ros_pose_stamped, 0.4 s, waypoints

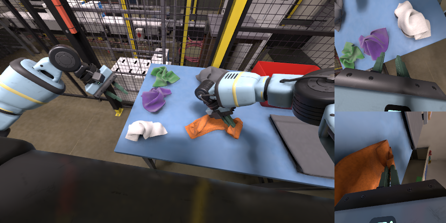R 480 -249 40, -39 -71 -58, -27 -51 82, 4. L 496 259 142, 16 -49 -86, -71 55 -44, 31. Base. Head 8 54. Camera 186 11 501, 57 9 -81, 15 -99 0
right_pose: {position: {x: 0.4803, y: -0.2491, z: 0.0399}, orientation: {x: 0.861, y: -0.217, z: -0.116, w: 0.444}}
right_gripper: {position: 0.0043}
left_pose: {position: {x: 0.4957, y: 0.2588, z: 0.1420}, orientation: {x: 0.394, y: -0.880, z: 0.264, w: 0.030}}
left_gripper: {position: 0.0308}
base: {forward: 0.0000, left: 0.0000, turn_left: 0.000}
head: {pan: 0.148, tilt: 0.951}

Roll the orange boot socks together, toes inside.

right_pose: {position: {x: 0.4821, y: -0.2451, z: 0.0341}, orientation: {x: 0.871, y: -0.220, z: -0.110, w: 0.425}}
right_gripper: {position: 0.0000}
left_pose: {position: {x: 0.4954, y: 0.2587, z: 0.1420}, orientation: {x: 0.394, y: -0.880, z: 0.264, w: 0.030}}
head: {pan: 0.145, tilt: 0.951}
